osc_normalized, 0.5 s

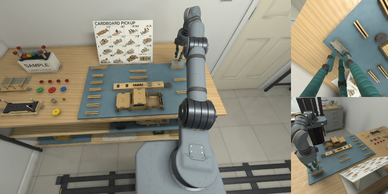R 753 -118 120, 10 0 -99, -99 1 -10, 28. Base. Camera 9 165 775, 54 -3 -84, -6 -100 0

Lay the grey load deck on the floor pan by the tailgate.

[-0.050, -0.002, -0.062, -0.001, -0.014, 0.000, 0.56, 0.000, 0.000, 0.000]
